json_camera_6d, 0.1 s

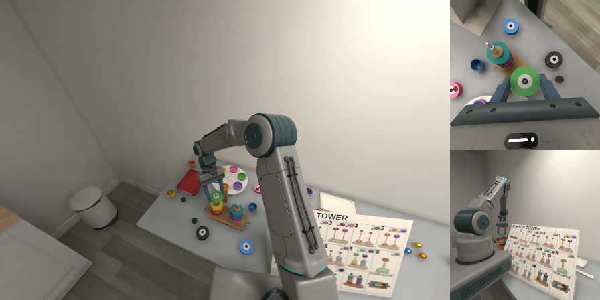R -40 201 740, 21 94 26, -89 29 -35, 57. Base. Camera 780, 0 -76 -65
{"arm": {"position": [-0.040, 0.201, 0.740], "rotation": [0.408, 0.156, -0.900, -0.888, 0.295, -0.352], "gripper": 0.057}, "base": [0.000, 0.000, 0.000]}

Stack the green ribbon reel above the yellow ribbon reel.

{"arm": {"position": [-0.040, 0.208, 0.746], "rotation": [0.408, 0.156, -0.899, -0.888, 0.295, -0.352], "gripper": 0.047}, "base": [0.000, 0.000, 0.000]}
